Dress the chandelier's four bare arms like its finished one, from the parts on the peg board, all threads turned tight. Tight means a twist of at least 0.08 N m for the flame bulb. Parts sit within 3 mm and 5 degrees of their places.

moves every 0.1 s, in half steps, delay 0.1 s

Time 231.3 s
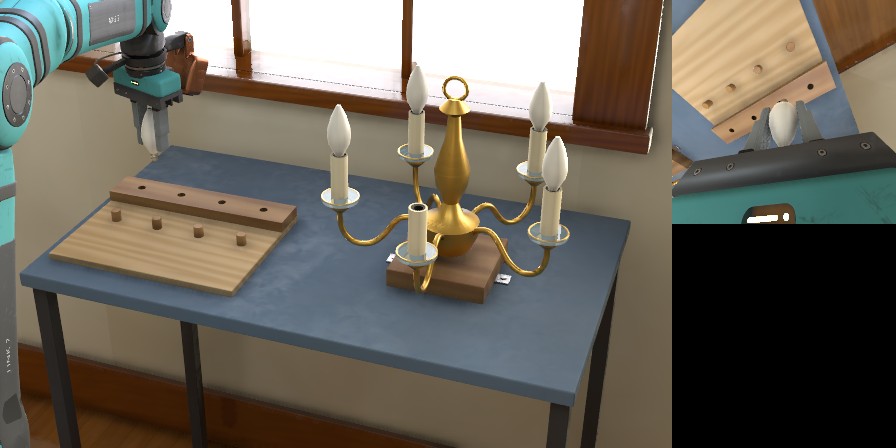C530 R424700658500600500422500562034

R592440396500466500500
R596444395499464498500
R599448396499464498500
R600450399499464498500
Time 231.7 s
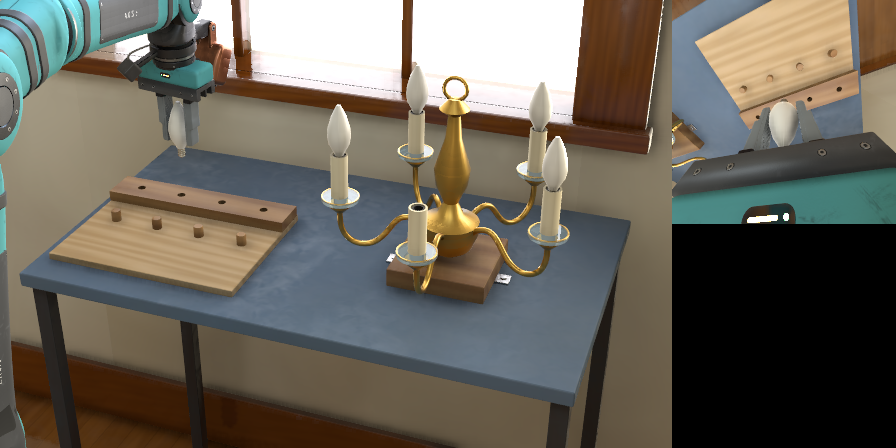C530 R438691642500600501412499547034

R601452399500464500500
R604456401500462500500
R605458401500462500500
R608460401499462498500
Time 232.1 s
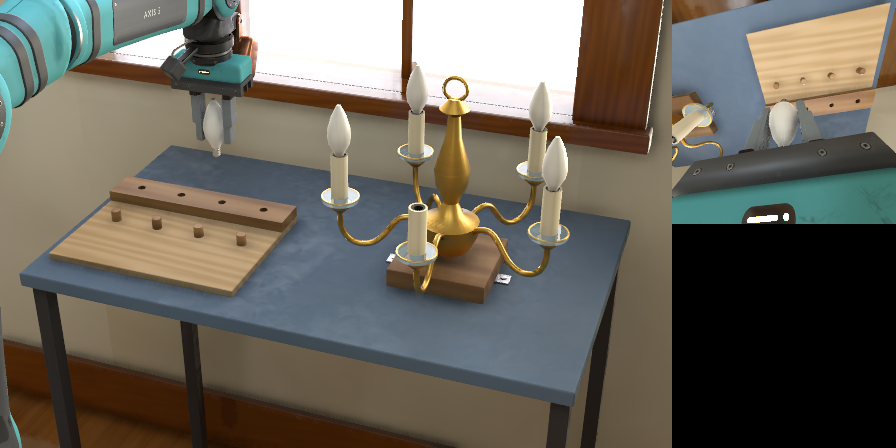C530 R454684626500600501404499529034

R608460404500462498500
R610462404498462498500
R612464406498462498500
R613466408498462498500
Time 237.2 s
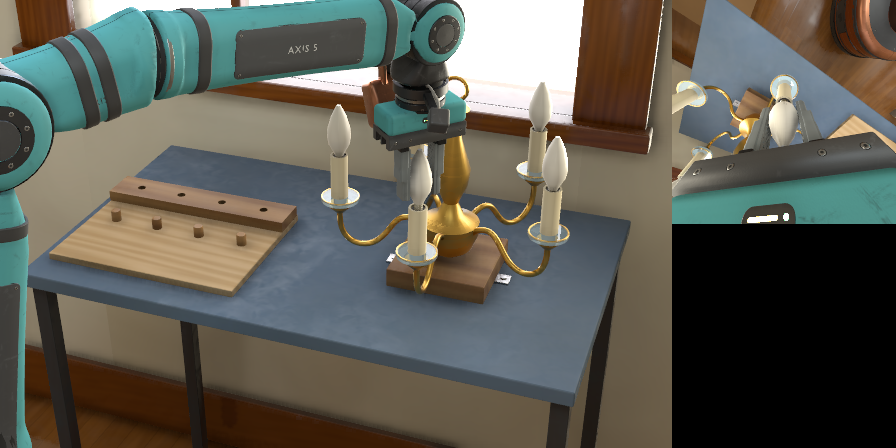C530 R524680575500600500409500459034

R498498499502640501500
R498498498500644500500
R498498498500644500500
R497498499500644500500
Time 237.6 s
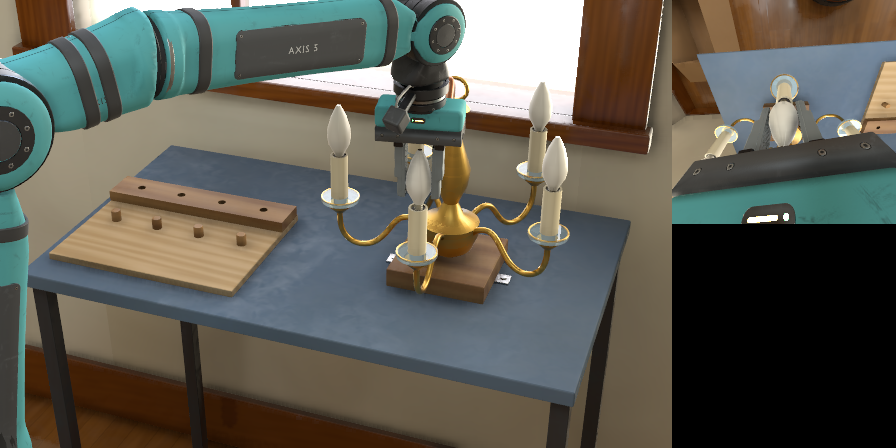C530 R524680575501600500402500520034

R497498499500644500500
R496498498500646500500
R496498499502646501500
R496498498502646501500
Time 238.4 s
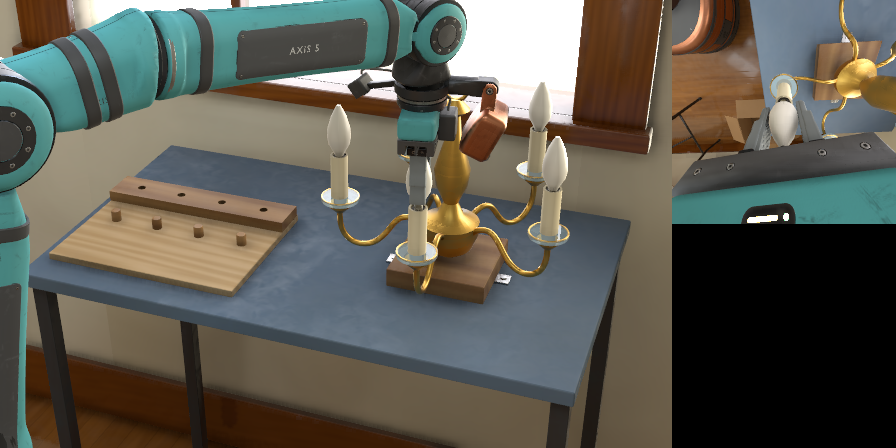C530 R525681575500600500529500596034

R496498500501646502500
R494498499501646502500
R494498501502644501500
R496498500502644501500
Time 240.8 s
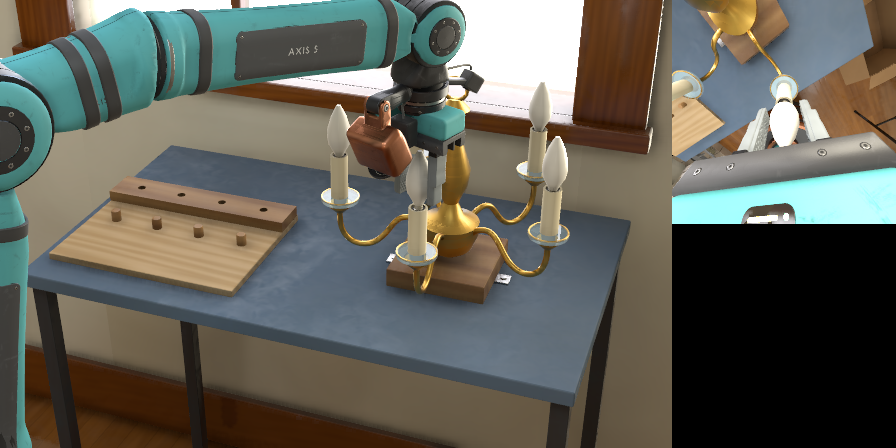C530 R524681575500600500574500433044

R498496501502384499500
R497496499499362498500
R498498501499352498500
R498498499500348498500
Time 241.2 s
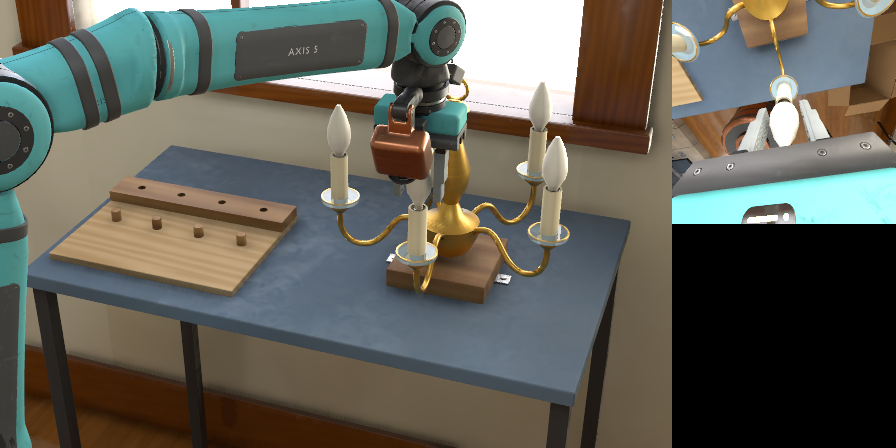C530 R524681575500600501597500475044

R498498500500346498500
R498496498500346498500
R498496499501346498500
R498496499498346499500
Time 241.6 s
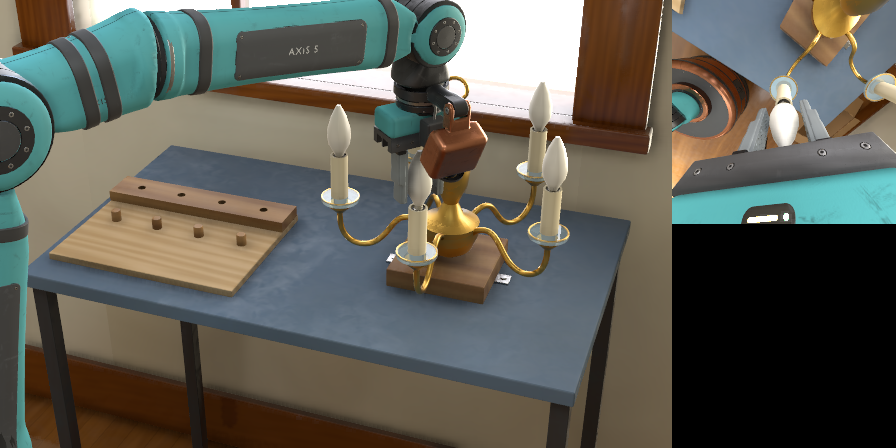C530 R524681575500600500584500554044

R499498499499346499500
R497498499499346498500
R497498499500346500500
R498496498500346500500
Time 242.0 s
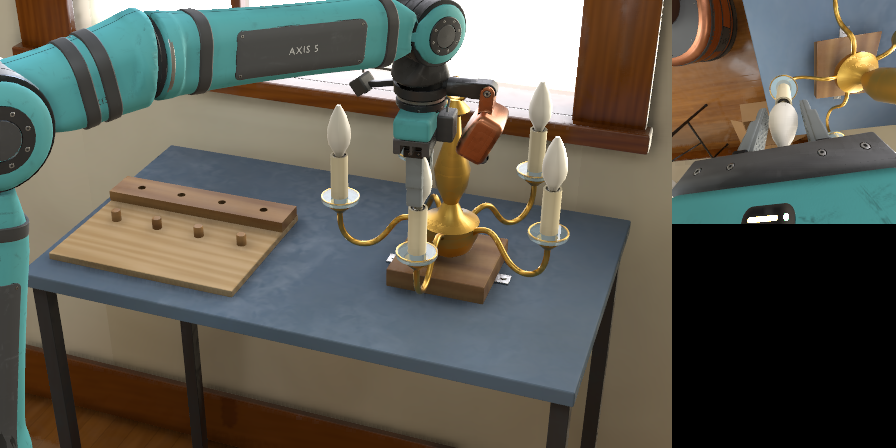C530 R524681575500600500517500598044

R498496498500344500500
R499498498500344498500
R496498498501346498500
R497498498501346498500
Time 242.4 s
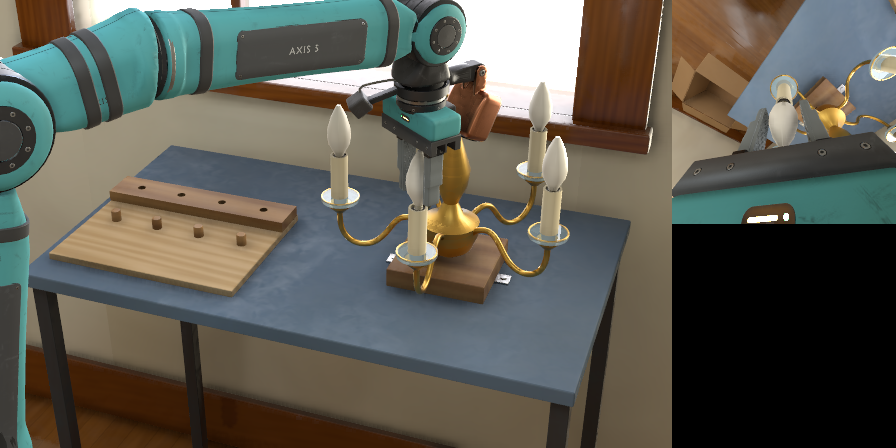C530 R524681575500600500448500585044

R497496500500346500500
R497496499500346500500
R498496499500346500500
R498498498500346500500
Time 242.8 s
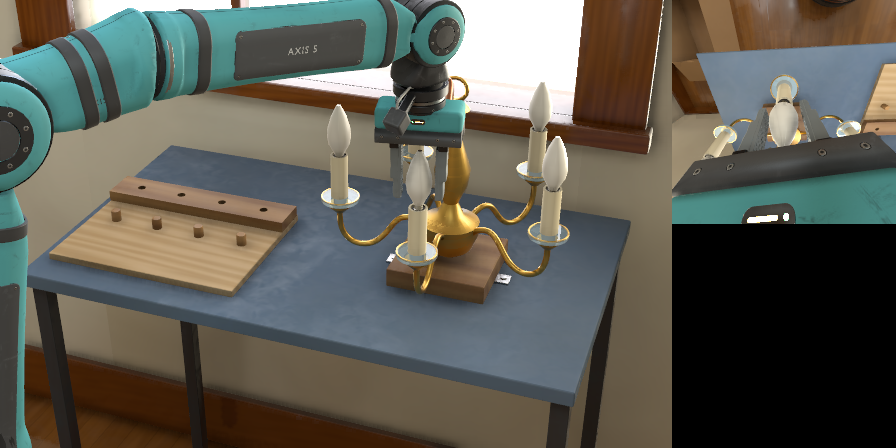C530 R524681575500600500400500509044

R498498498500346500500
R498498499498346499500
R498496499498346499500
R497496500499344499500
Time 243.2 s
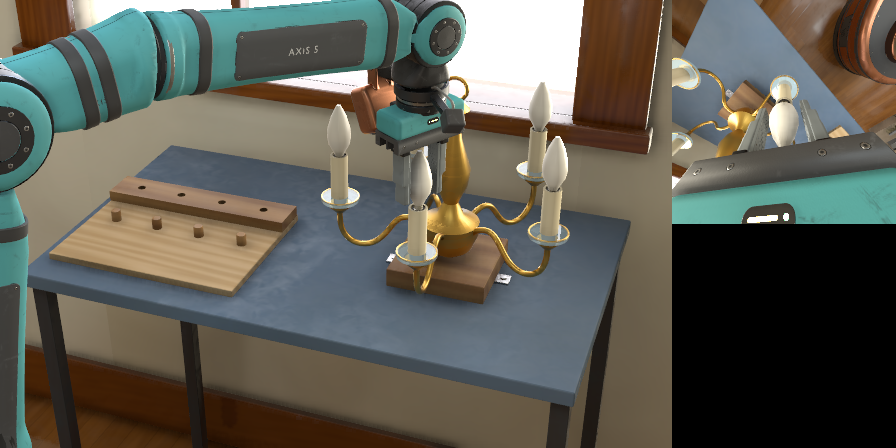C530 R524681575500600501420500441044

R497496500500344500500
R497498499500346500500
R498498498500374500500
R498498498500420498500
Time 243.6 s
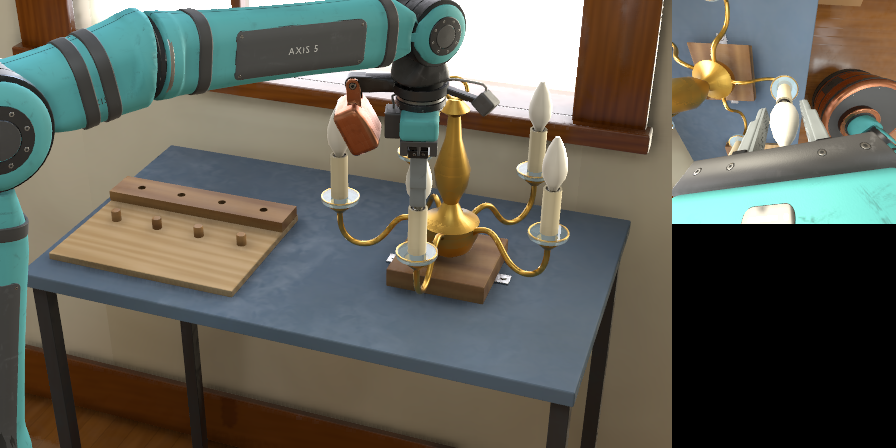C530 R524681575500600500500500400044

hold
R496496499500488500487
hold
hold
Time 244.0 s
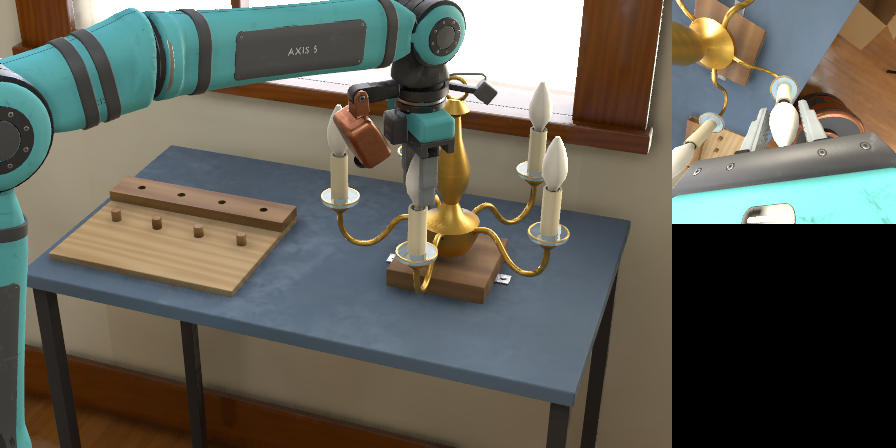C530 R524681575500600501535500406034

R498496499500528500500
R498498499500574500496
R498498499500616500500
R498498500500642500500
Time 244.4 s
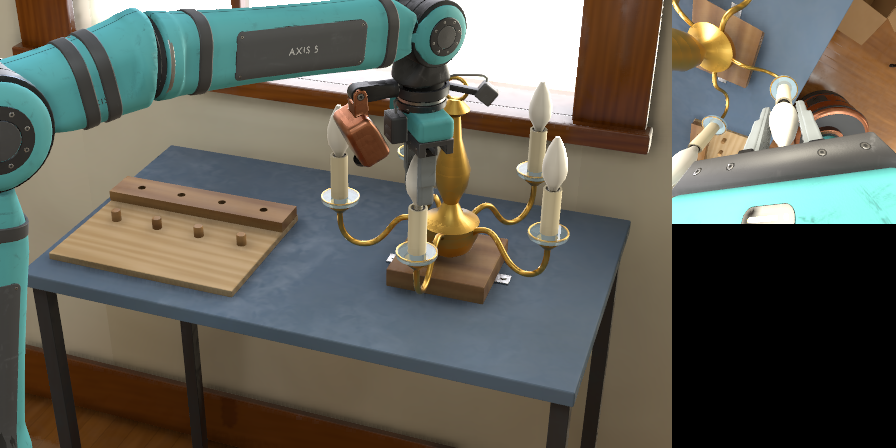C530 R524681575500600500524500403034

R498498500500650500500
R498498500500654500500
R497498499500654500500
R497498499501654502500
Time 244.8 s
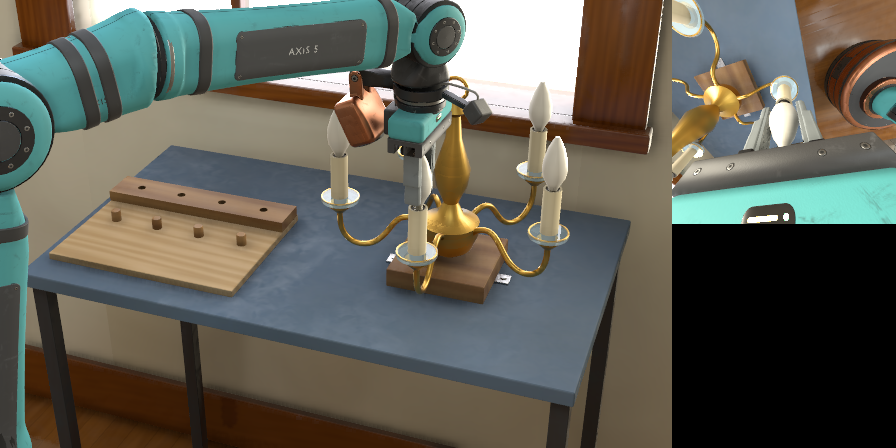C530 R524681575500600500449500414034

R497498500501654501500
R497498500502654501500
R498498499502654501500
R498498500500654500500
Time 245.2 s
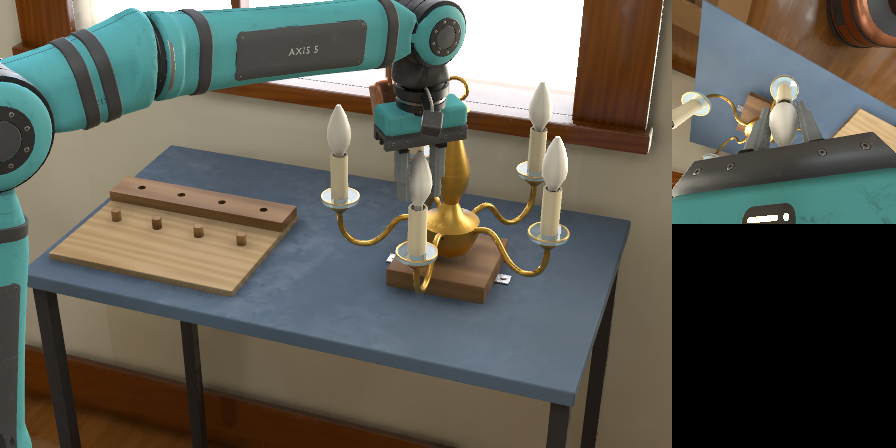C530 R524681575500600500402500479034

R498498500500654500500
R498498500500654500500
R497498499503654501500
R497498500503654500500
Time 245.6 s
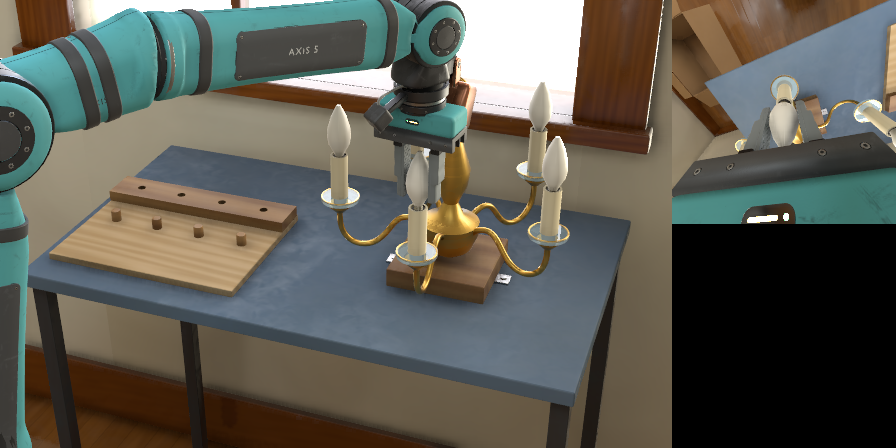C530 R524681575500600500418500558034

R497498500501656501500
R497498501502656501500
R498498499502656501500
R498498500502654500500
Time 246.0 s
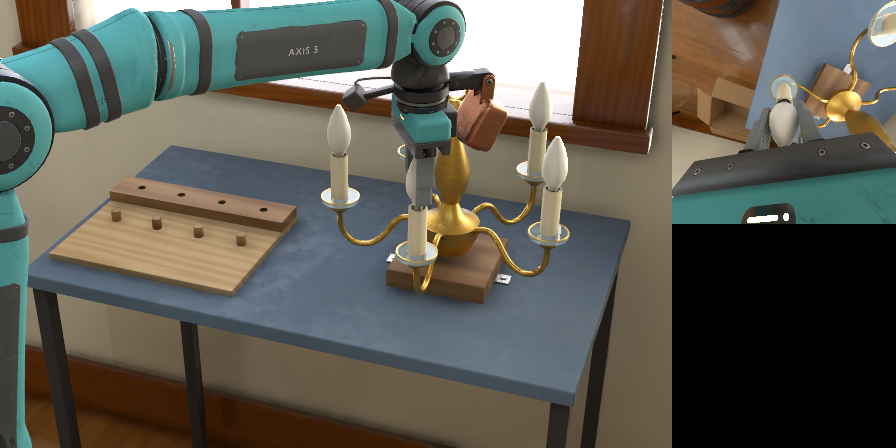C530 R524681575500600500488500599034

R498498500502654500500
R498498501502654499500
R497498499502654499500
R497498500500654500500
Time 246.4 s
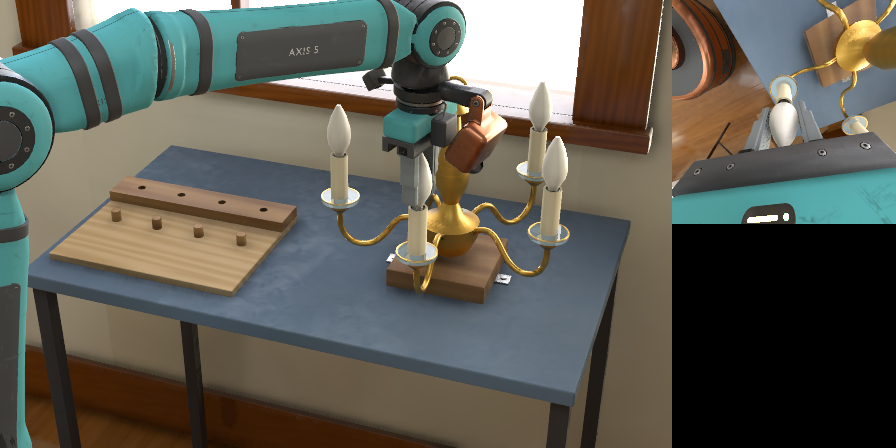C530 R524681575500600500565500576034

R497498500502654501500
R498498499502654501500
R498498500502654500500
R498498500500654500500
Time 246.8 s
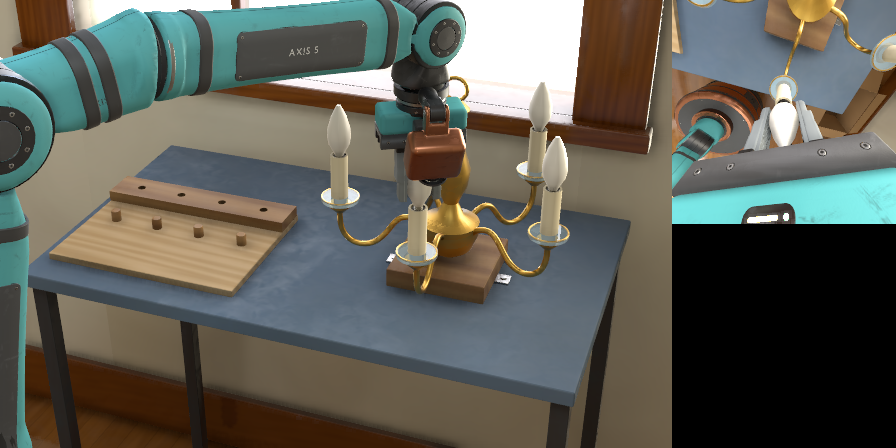C530 R524681575500600500600500504034

R498498500500626500500
R497498499500582500510
hold
hold
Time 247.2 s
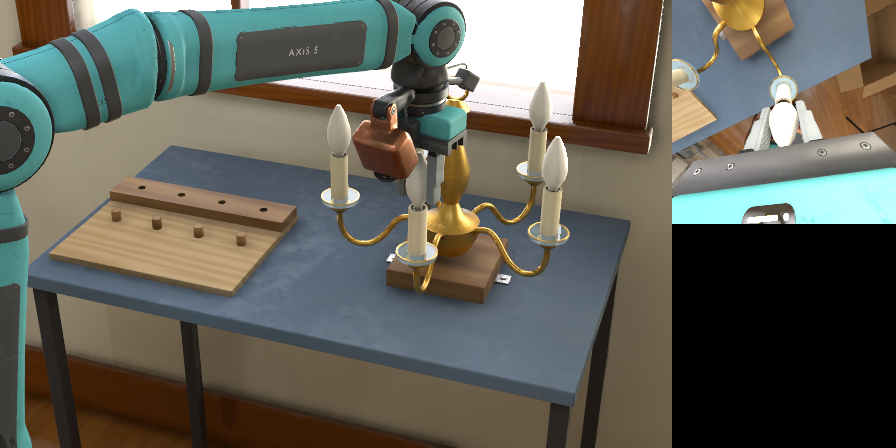C530 R524681575500600500578500438042

hold
hold
R497496500500492500500
R497496500500454500500
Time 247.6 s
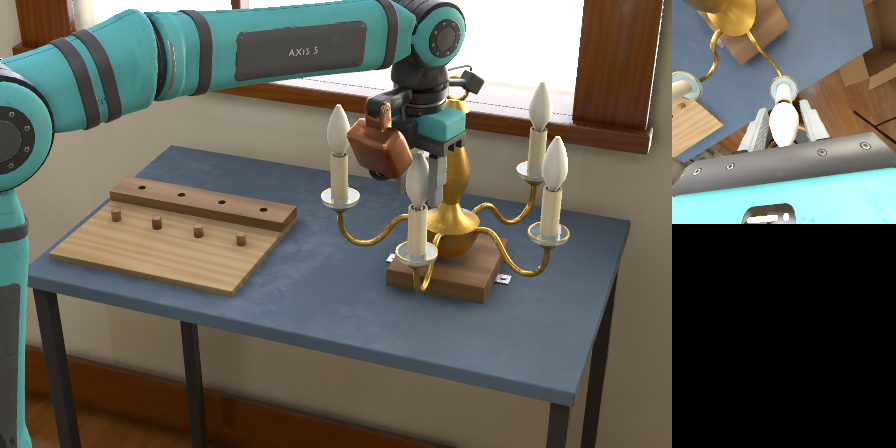C530 R524682575500600500574500433044

R497496500500408500500
R497496500500372500500
R497498499500354500500
R497498499499348498500
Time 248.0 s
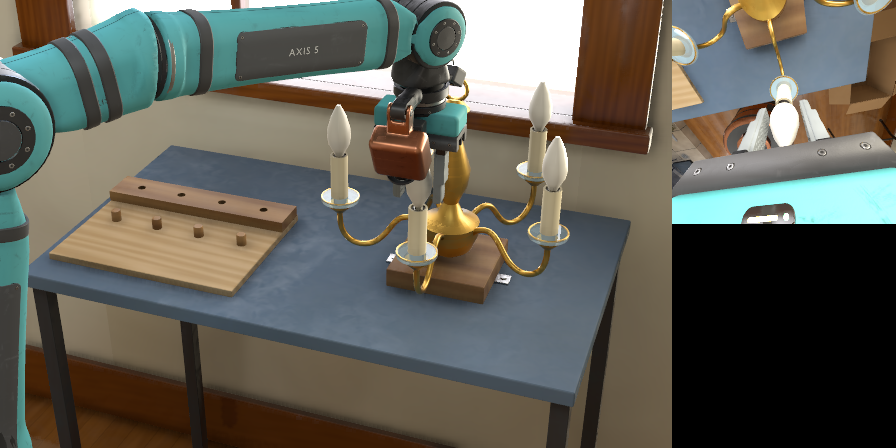C530 R524681575500600500596500473044

R498498498500346498500
R498496498500346498500
R497496497500346500500
R496496498500346500500
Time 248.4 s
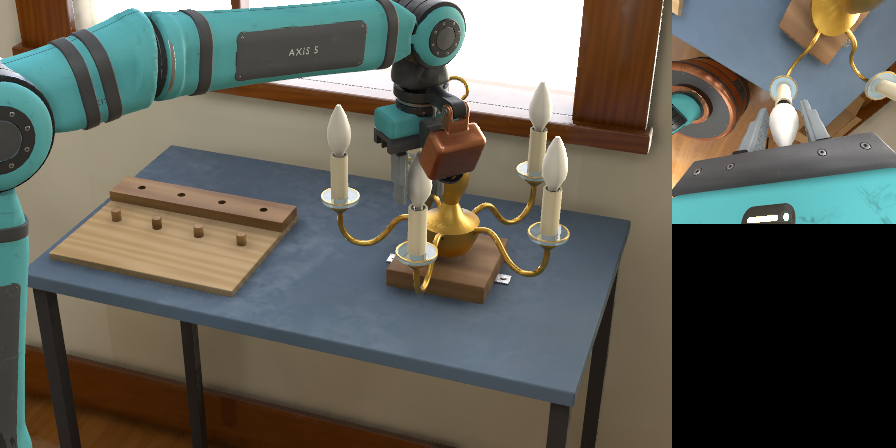C530 R524681575500600500590500543044

R497498498500346500500
R499498498502346499500
R499498498501346497500
R498496499501344498500
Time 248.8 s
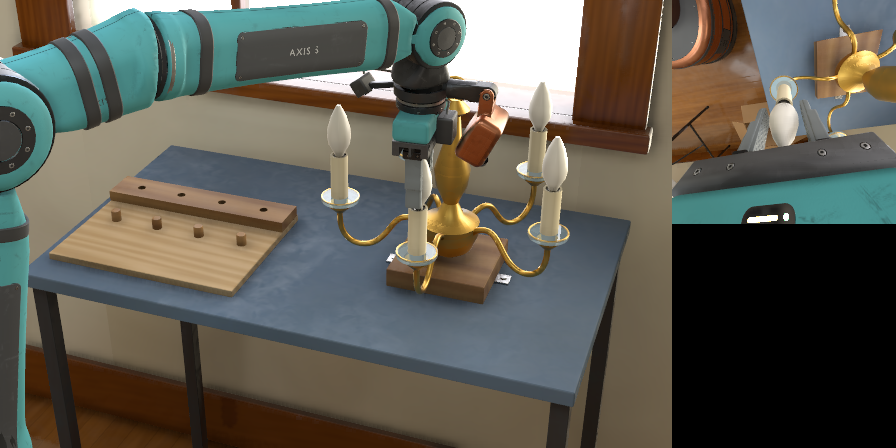C530 R524681575500600500519500598044

R498496498500344498500
R496496500500346500500
R498498499500346500500
R498498499500346500500
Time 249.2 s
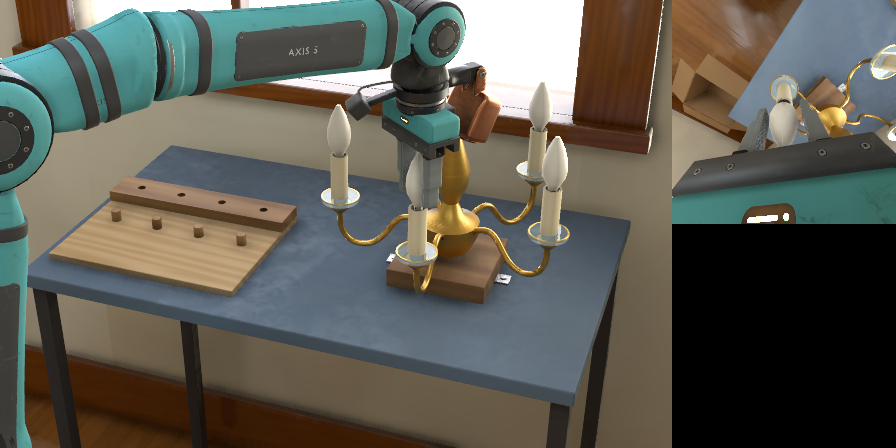C530 R524681575500600500441500580044

R499498499500346500500
R499496498499346498500
R497496499499346498500
R498496498500346498500
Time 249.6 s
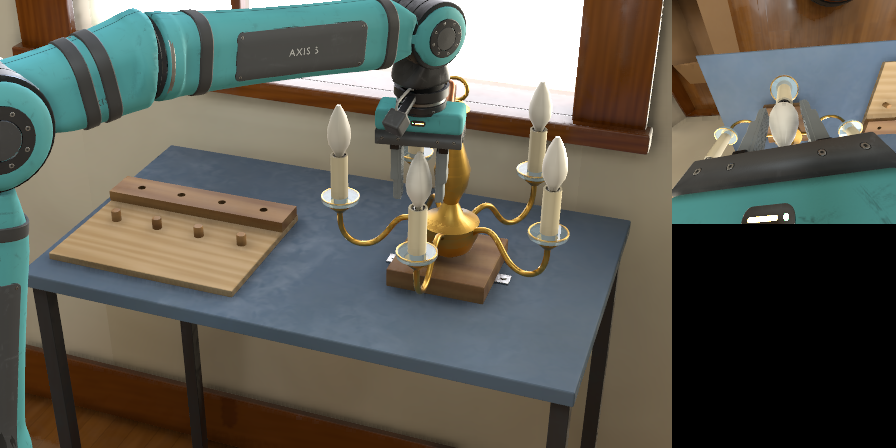C530 R524681575500600500402500521044

R496498498500346500500
R496498499500346500500
R498498499500346500500
R498496499500344500500
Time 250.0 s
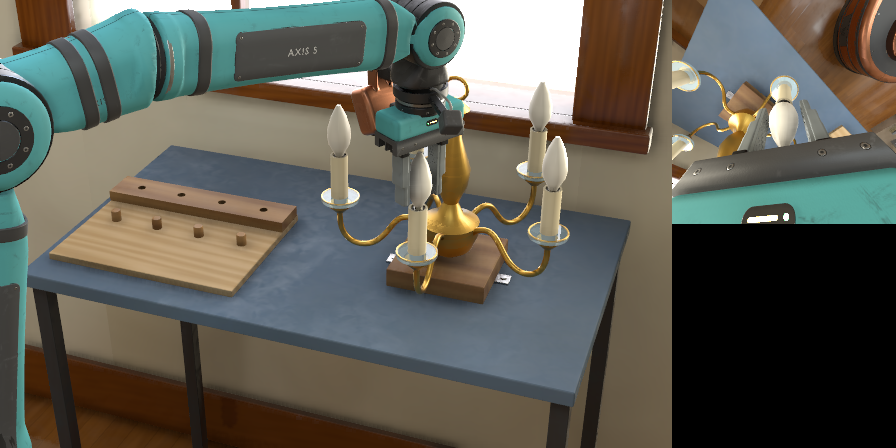C530 R524681575500600500425501434044

R499496499500344500500
R497496499499346498500
R497498499499354498500
R498498498500392498500
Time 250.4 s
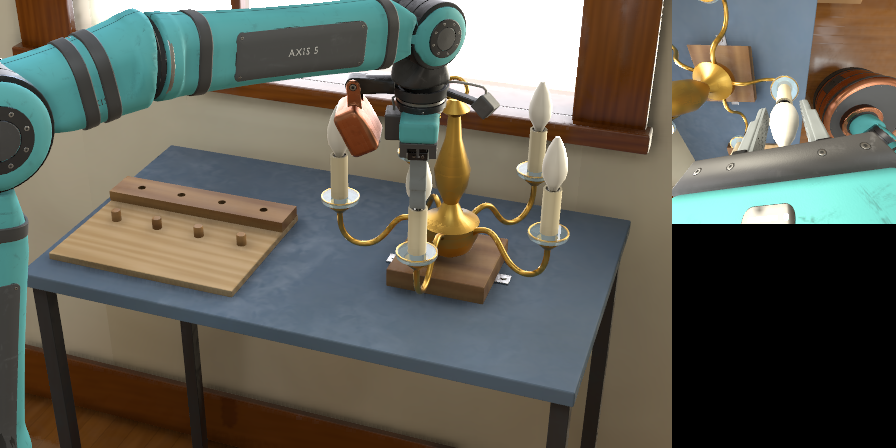C530 R524681575500600501488501401044

R498498498500436500500
hold
R498496499498492499487
hold
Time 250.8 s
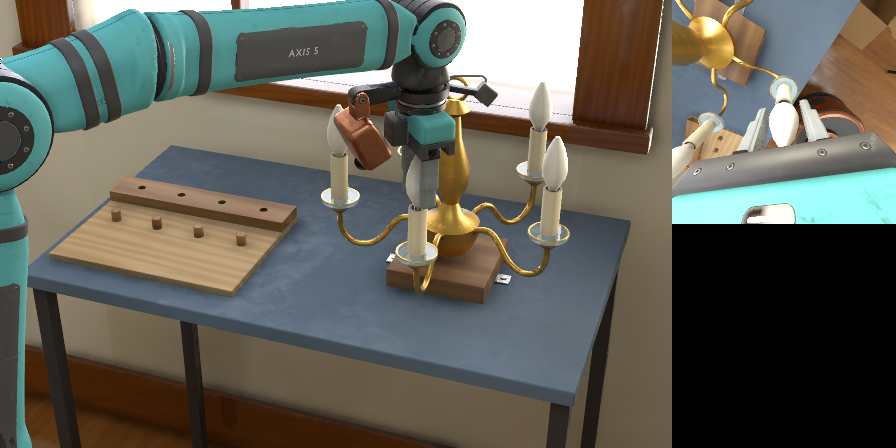C530 R524681575500600501535501406044

hold
hold
R496496499500508500500
R496498499500546500496
R496498499500592500500
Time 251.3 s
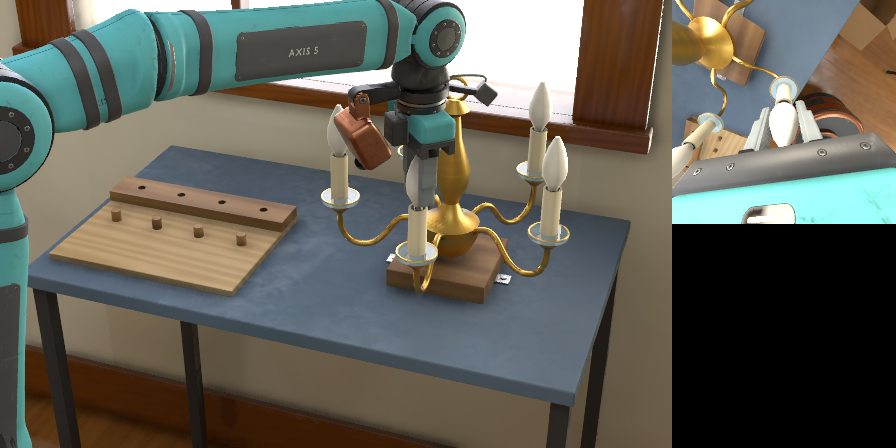C530 R524681575500600500535500406034

R496498499500628500500
R496498499502646500500
R496498500502652502500
R496498499502656502500
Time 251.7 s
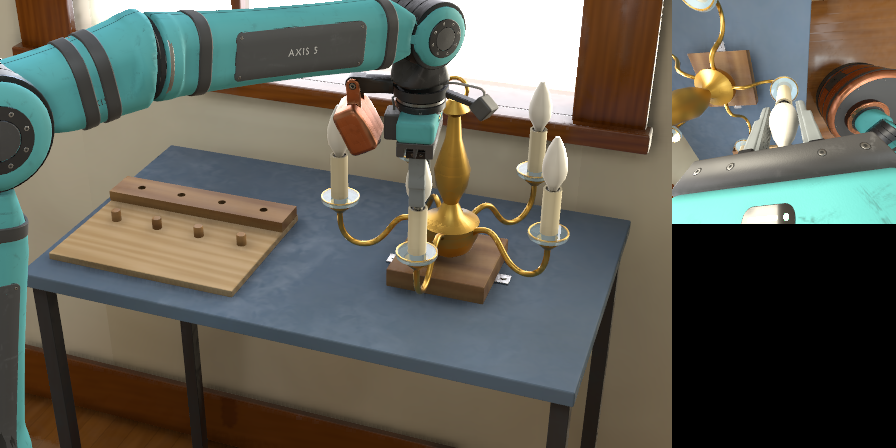C530 R524682575501600500471500404034

R496498500501656502500
R497498499501656502500
R497498500501656501500
R497498501502656501500
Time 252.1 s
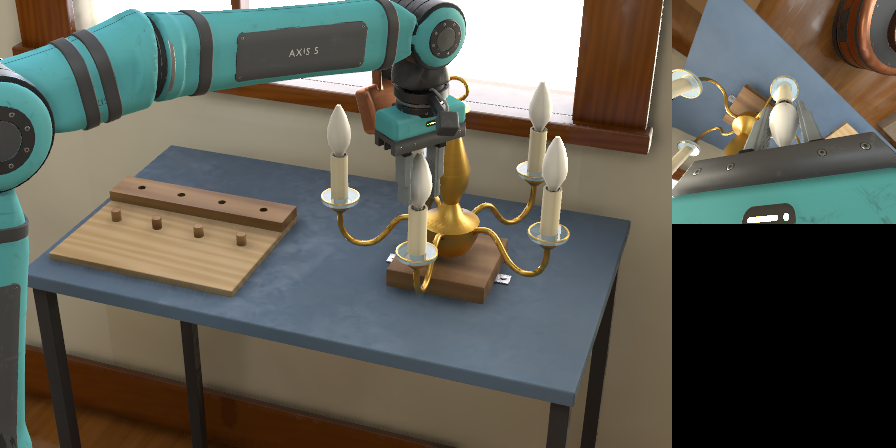C530 R524682575500600500410500457034

R497498501500654500500
R498498500500654500500
R498498500500654500500
R498498501502656499500
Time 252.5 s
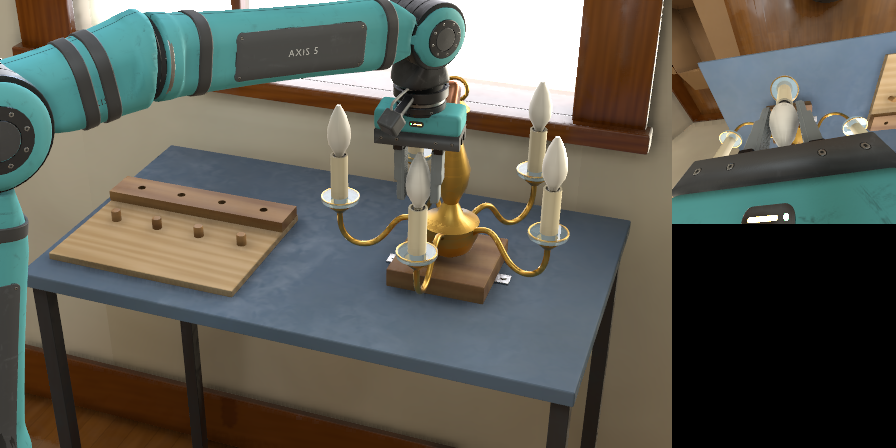C530 R524682575500600500407500537034

R498498501503656501500
R497498500503656500500
R497498500502654501500
R497498501502654501500
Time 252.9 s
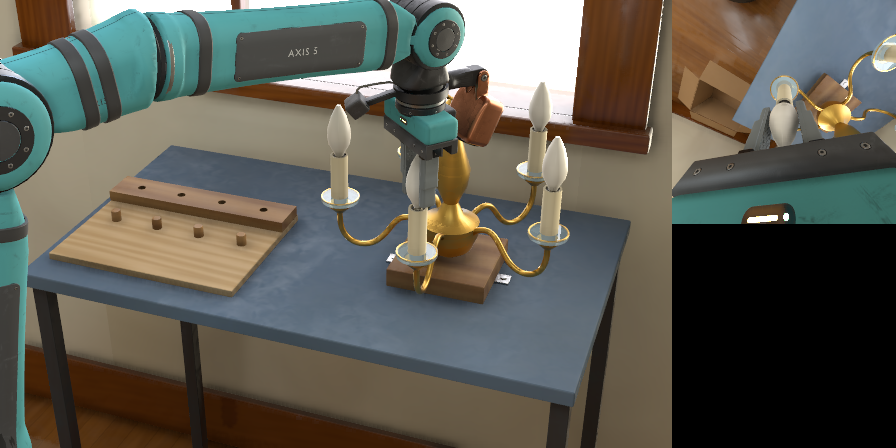C530 R524682575500600500465500594034

R498498500502654500500
R498498500502654500500
R498498500502654500500
R497498499502654499500
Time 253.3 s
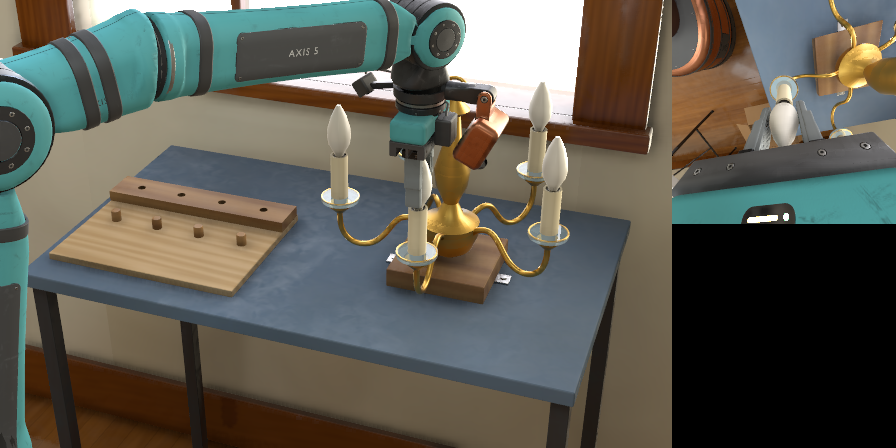C530 R524682575500600500536500593034

R497498499502656499500
R497498500500656500500
R498498499502654501500
R498498499502654501500
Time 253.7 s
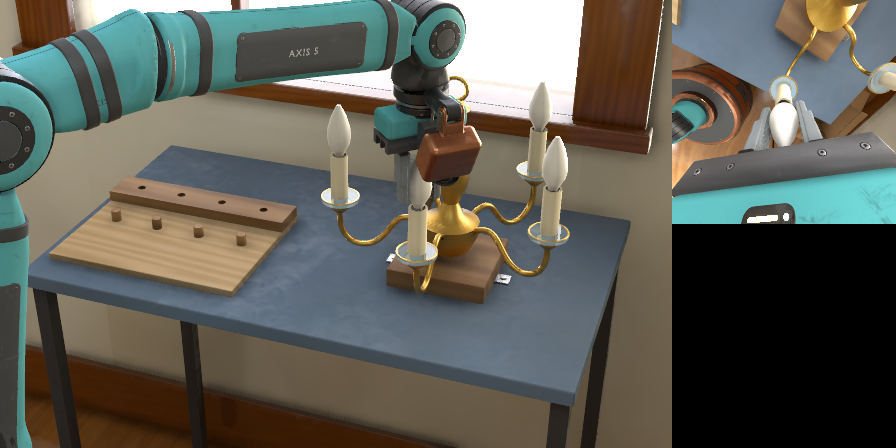C530 R524682575500600500593500536034

R498498500502654500500
R498498498500648500500
R498498499500608500500
R497498499500564500510
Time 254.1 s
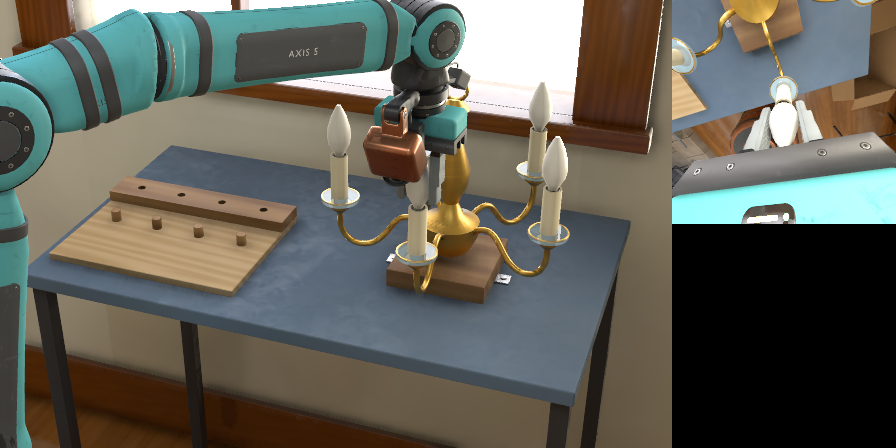C530 R524682575501600500586500448034

hold
hold
hold
hold
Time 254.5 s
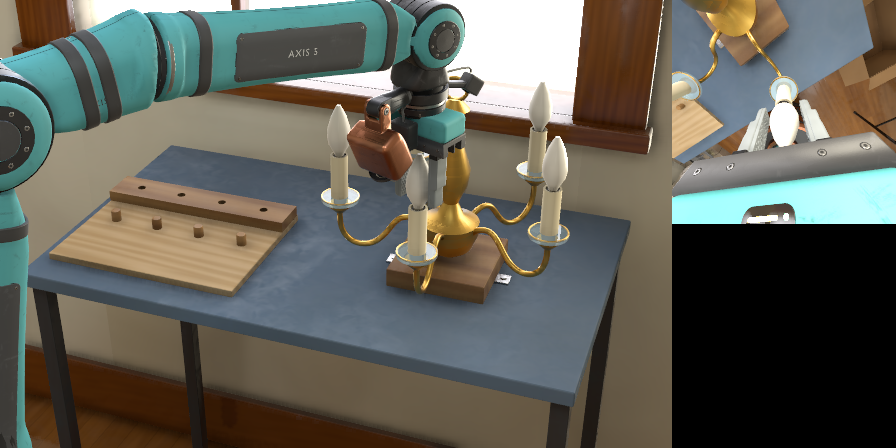C530 R524682575500600500574500433044

hold
R497496500500456500500
R497496500500412500500
R497496500500374500500
R496496498500360500500
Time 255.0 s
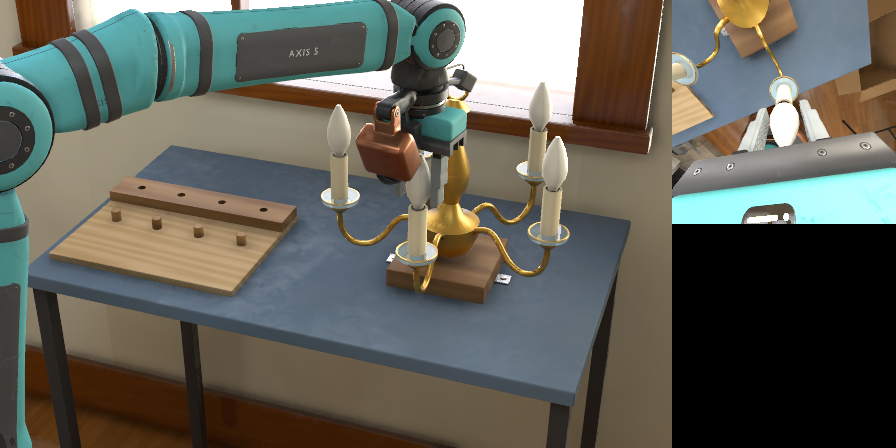C530 R524682575500600500589500453044

R497498497500356500500
R498498498500354498500
R498498498500354498500
R498496500500354498500
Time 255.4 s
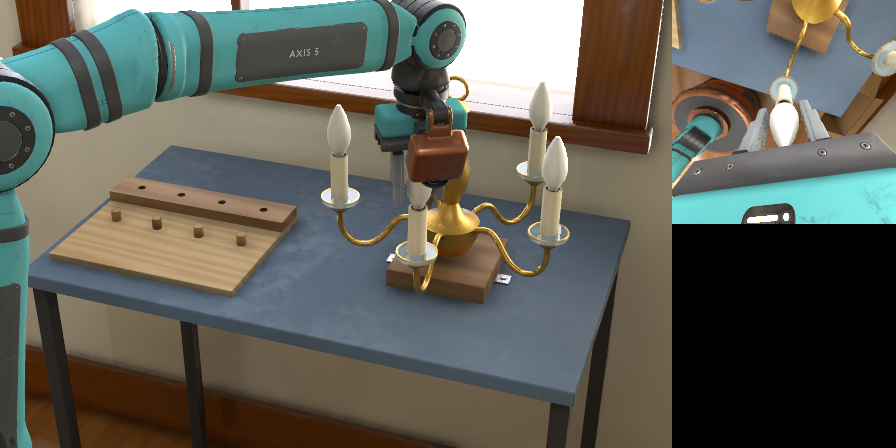C530 R524682575500600500598500519044

R498496499501354498500
R498496499500354500500
R497498497499354499500
R496498498499354498500
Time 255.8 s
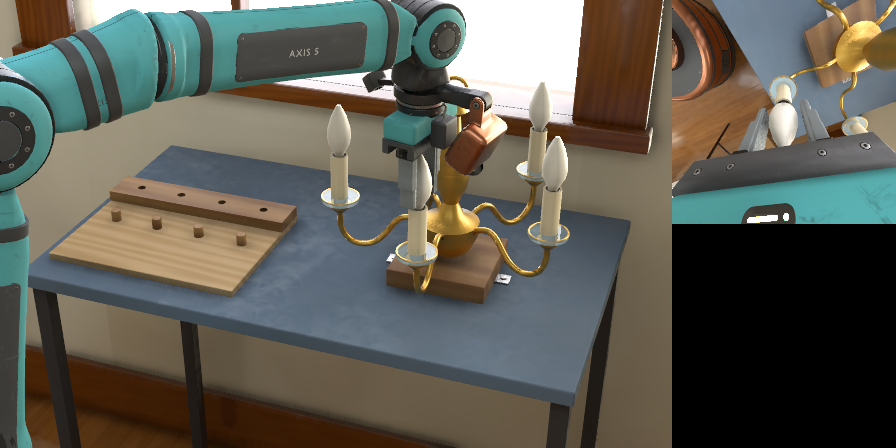C530 R524682575500600500548500588044

R497498499499354498500
R498496498500354500500
R498496498500354500500
R498496498500354500500
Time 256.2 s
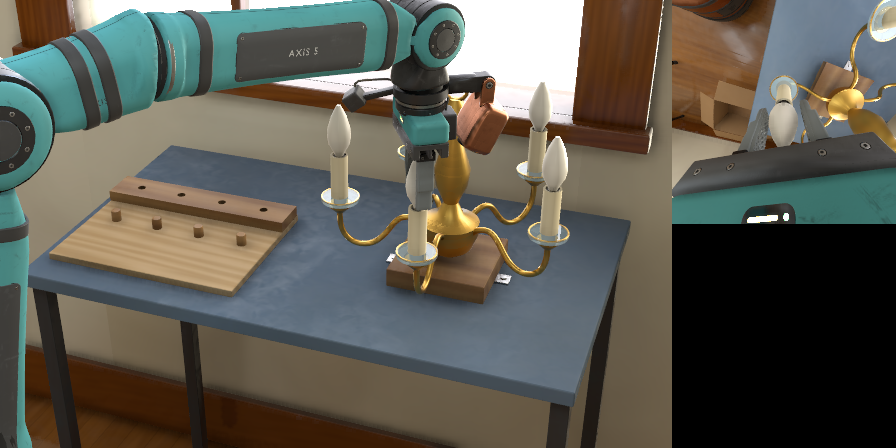C530 R524682575500600500472500596044

R496498499501354498500
R498498499501354498500
R497498500500354500500
R497496499500354500500
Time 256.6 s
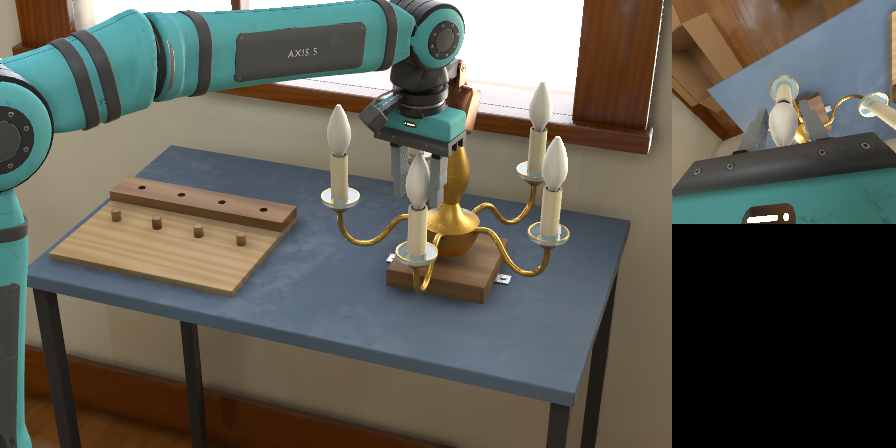C530 R524682575501600500412500548044

R497496499500354500500
R498496498500354500500
R498498498500354500500
R498498498500362500500
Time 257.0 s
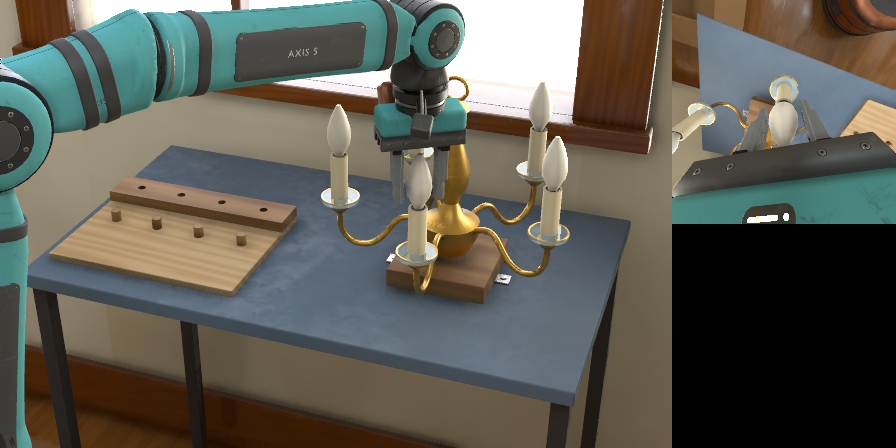C530 R524682575500600500402500482044

R498498499500398500500
R498496499500440500500
hold
R497498500500492500486
